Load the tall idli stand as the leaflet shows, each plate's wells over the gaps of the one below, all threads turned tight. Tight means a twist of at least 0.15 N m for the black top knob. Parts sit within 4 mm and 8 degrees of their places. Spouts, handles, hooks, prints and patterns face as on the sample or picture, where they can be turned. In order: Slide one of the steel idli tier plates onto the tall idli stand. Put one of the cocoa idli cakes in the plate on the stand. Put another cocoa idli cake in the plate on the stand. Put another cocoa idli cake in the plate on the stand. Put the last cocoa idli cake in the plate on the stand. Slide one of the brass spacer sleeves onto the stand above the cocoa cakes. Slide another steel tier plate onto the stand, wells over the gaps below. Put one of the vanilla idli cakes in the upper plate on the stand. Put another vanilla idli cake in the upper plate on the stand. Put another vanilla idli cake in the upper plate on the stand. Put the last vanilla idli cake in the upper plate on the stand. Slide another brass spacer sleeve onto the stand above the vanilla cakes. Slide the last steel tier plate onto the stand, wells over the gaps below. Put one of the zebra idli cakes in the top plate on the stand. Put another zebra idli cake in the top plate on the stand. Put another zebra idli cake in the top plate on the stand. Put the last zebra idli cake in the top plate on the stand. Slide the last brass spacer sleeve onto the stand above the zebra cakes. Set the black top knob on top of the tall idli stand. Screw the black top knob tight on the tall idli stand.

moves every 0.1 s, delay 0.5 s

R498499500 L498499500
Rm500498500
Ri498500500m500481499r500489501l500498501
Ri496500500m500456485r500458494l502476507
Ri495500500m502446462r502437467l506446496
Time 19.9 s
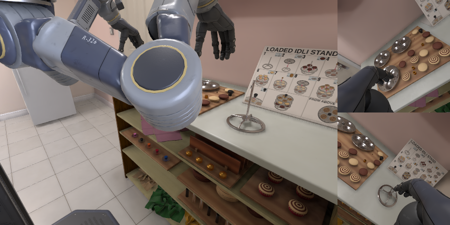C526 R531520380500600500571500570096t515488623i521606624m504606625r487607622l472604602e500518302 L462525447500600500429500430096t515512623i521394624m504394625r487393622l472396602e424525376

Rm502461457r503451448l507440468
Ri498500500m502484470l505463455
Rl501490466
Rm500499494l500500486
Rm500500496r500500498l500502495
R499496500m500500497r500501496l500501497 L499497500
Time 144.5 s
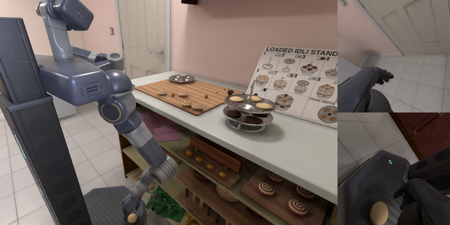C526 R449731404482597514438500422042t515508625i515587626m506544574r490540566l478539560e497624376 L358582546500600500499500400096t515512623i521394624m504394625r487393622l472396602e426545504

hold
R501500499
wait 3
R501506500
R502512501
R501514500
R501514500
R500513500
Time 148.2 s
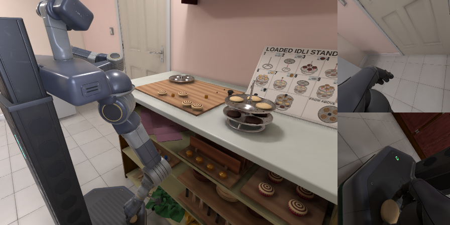C526 R450740404482597514438500422029t515516624i516576625m507544569r490540561l479539555e490629379 L358582546500600500499500400096t515512623i521394624m504394625r487393622l472396602e426545504

R500493500
hold
hold
hold
R500499500 L500498499
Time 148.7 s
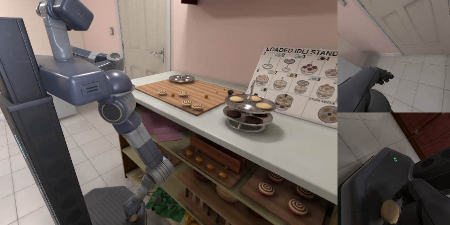C526 R450737404482597514438500422028t515516624i515575625m507544566r490542559l478541554e493627378 L358582546500600500499500400096t515512623i521394624m504394625r487393622l472396602e426545504

R500496500e500496501 L500495499e500496500
R500491499e500491501 L500491499e500491500
R500486499e499486500 L499486499e500487500
R499483500e499483500 L499483499e500483500
R499479500e500480500 L499479499e500480500
R500475500e503478499 L500475499e500478500
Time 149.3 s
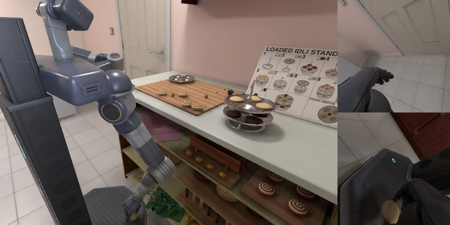C526 R450735404482597514438500422027t514517624i515574625m507544566r490542559l478541554e494626377 L358582546500600500499500400096t515512623i521394624m504394625r487393622l472396602e426545504

R500474499e504477499 L500474499e500478500
R499476499e502478499 L500476499e500479500
R500479500e500480500 L499478499e500479500
R500482500e498481501 L499481499e500481500
R500481499t501506500e499481501 L499481499e501481500
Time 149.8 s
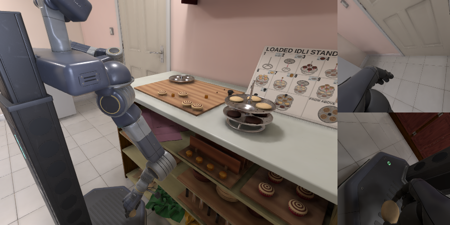C526 R450727404482597514438500422027t514517624i515574625m507544566r490542559l478541554e494618377 L358574546500600500499500400096t515512623i521394624m504394625r487393622l472396602e426537504

R500479499e500480500 L500479499e500480500
R500480500e499480500 L500479499e501480500
R500479500e499480501 L500479499e501480500
R499478499e500479500 L499478499e500479500
R500479499e500479500 L499479499e500479500
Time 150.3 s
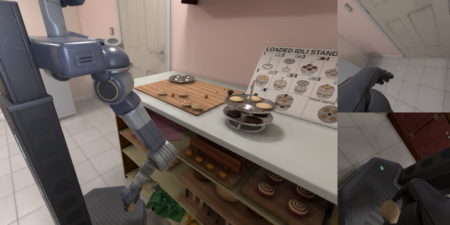C526 R450715404482597514438500422027t514517624i515574625m507544566r490542559l478541554e495606377 L358562546500600500499500400096t515512623i521394624m504394625r487393622l472396602e426525505

R500479500e500480501 L499479499e500480500
R500480500e499480501 L500480499e501481500
R500480499e499480501 L500479499e501480499
R499479499e500480500 L500479499e501479499
R499479499e500480500 L499479499e500480500
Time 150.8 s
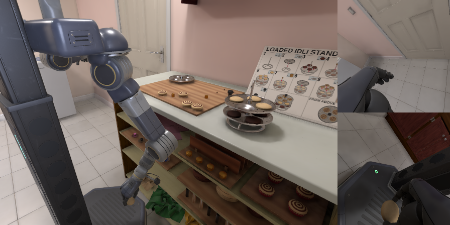C526 R450703404482597514438500422026t515518624i515574625m507544566r490542559l478541554e495595377 L358549546500600500499500400096t515512623i521394624m504394625r487393622l472396602e426514505

R500479500e500480501 L499479499e500480500
R500479500e500479501 L500478499e500480500
R500479500e500479500 L500478499e501480499
R500480499e499480500 L500480499e501480500
R500480499e499480500 L499480499e500480500
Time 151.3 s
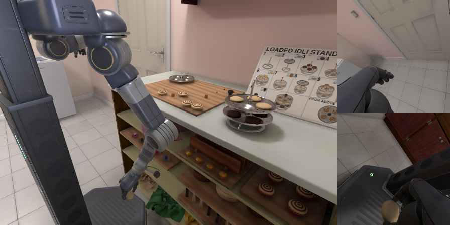C526 R450691404482597514438500422026t515518624i515574625m507544566r490542559l478541554e495583377 L358538546500600500499500400096t515512623i521394624m504394625r487393622l472396602e426502504

R500479499e500480500 L499479499e500480500
R500480500e500480501 L499480499e501480500
R500483500e497482502 L500483499e501482500
R499488499e495485502 L500488499e501485500
R499493499e497491502 L499493499e501491500
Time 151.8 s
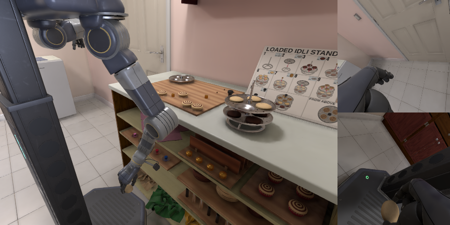C526 R450680404482597514438500422026t515518624i515574625m507544566r490542559l478541554e495572377 L358527546500600500499500400096t515512623i521394624m504394625r487393622l472396602e426491504

Rt499505499e499497501
hold
L500498499
hold
hold
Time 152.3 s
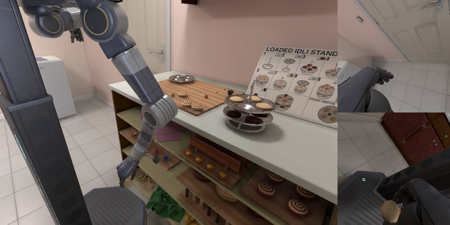C526 R450671404482597514438500422026t515518624i515574625m507544566r490542559l478541554e494561377 L358517546500600500499500400096t515512623i521394624m504394625r487393622l472396602e426481505

R497491502498500498500
R494481505496500496500
R490470509494500493500
R487461512493500490500
R488453513491500488500
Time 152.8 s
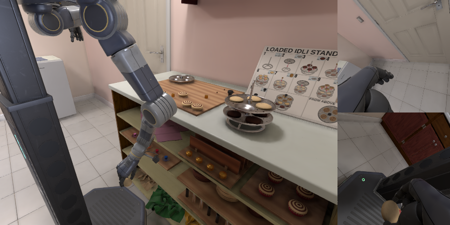C526 R450670404482597514438500422026t514518624i515574625m507544566r490542559l478541554e494561377 L358517547500600500499500400096t515512623i521394624m504394625r487393622l472396602e426480505

R491449513489501487500
R497448511488501487500
R502449509489501487500e499500513
R509452506494506490500
R515454503499512495500
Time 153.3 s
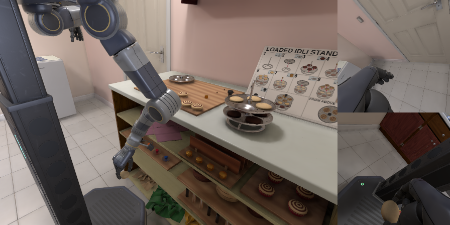C526 R447658408492600506438500422026t514518624i515574625m507544566r490542559l478541554e498558381 L358516547500600500499500400096t515512623i521394624m504394625r487393622l472396602e426480504

R523456500502516498500
R528459497503517499500
R533461494504517499500 L500499498
R537463493504517499500t501504500
R540465492504517500500
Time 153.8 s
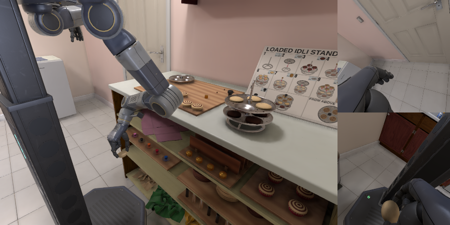C526 R447630413514598488435500424026t514518624i515574625m507544566r490542559l478541554e501557387 L357517547500600500499500400096t515512623i521394624m504394625r487393622l472396602e426480504

R541466491505517500500e503473451
R541466491505517499500t501506499i501494499
R541466491504517499500
R542466492504516500500
R542466492504516500500
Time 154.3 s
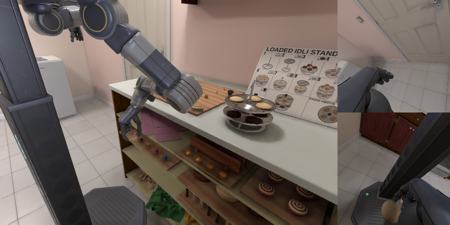C526 R463607412513599490415506448026t514518624i515574625m507544566r490542559l478541554e513544369 L358517546500600500499500400096t515512623i521394624m504394625r487393622l472396602e426480505

R541467492505517499500
R541467491505517499500e495469476
R541466491504516499500e498467480
R542466492504516499500e495477484
R542467493505517499500e493484487
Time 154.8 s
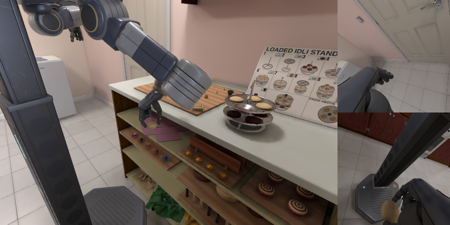C526 R486589407512599494403510477026t515518624i515573625m507544566r490542559l478541554e511529345 L358516546500600500499500400096t515512623i521394624m504394625r487393622l472396602e426480505

R542467492505517499500e495485490
R541470492505517499500e496488492
R539473492505518499500e497491495
R538476493505518499500e499492497
R538479493505516499500e501493499
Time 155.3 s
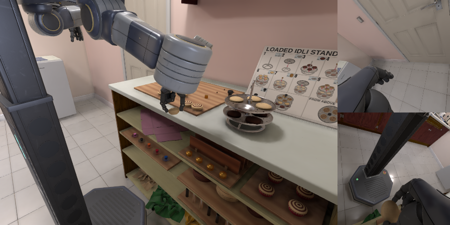C526 R509570403512599499401512509025t515518624i515573625m507544566r490542559l478541554e507515332 L358516546500600500499500400096t515512623i521394624m504394625r487393622l472396602e426480504

R542482492504514499500e506491503
R547485491504513498500e510492507
R550492492505514498500e510498509
R550500492505515498500e511501511
R546508493504514497500e510503511
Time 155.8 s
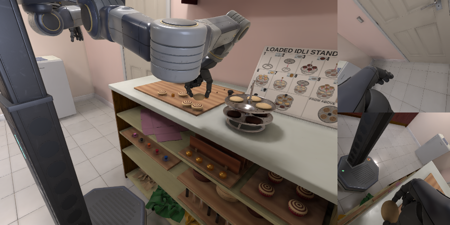C526 R531554399514599504410511542025t515518624i515573625m507544566r490542559l478541554e505509328 L358516546500600500499500400096t515512623i521394624m504394625r487393622l472396602e426480505

R539514494504513497500e507506509
R523521496502508498500e504510507
R508526498e501516506
R500522500e499515504
R498514500
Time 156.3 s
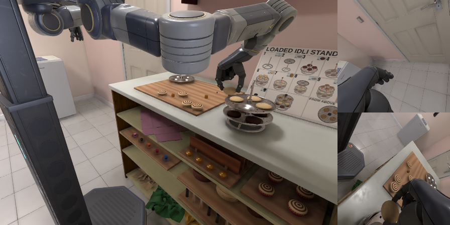C526 R558549394517598509425508566025t515518624i515573625m507544566r490542559l478541554e510507332 L358516546500600500499500400096t515512623i521394624m504394625r487393622l472396602e426480505

R498506500
hold
hold
hold
R499499500
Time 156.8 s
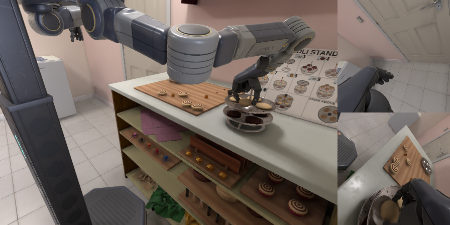C526 R569560392521597510434507575025t515518624i515573625m507544566r490542559l478541554e512513336 L358516546500600500499500400096t515512623i521394624m504394625r487393622l472396602e426480505

R499500500t500503500i500497500
R498501500t500499500i500499500
Rt500498500i500501500
R498498500t500497500i500503500
R498496500t500497500i500504500
R498493500t500497500
R499490500t500499500i500503500m500500503r500500502l500500502
